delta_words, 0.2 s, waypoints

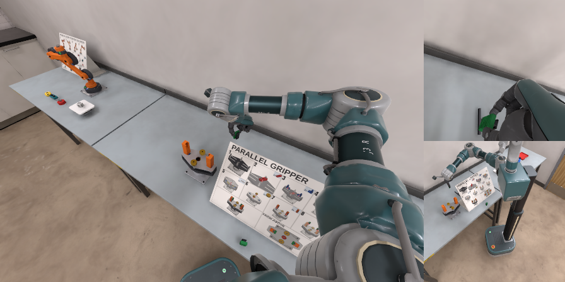R 105 487 464, -1 100 -1, 86 1 52, 10, tips 15 28 124, 15 61 125, 7 45 62, -10 43 56, -22 41 51. Base. Camera 1518, 0 76 65, 100 0 0

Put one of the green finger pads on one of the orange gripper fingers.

R left 58 up 14 near 13 ccw 10 close 10t502516495i502483494m500500500r500499500l500500500 B500500500
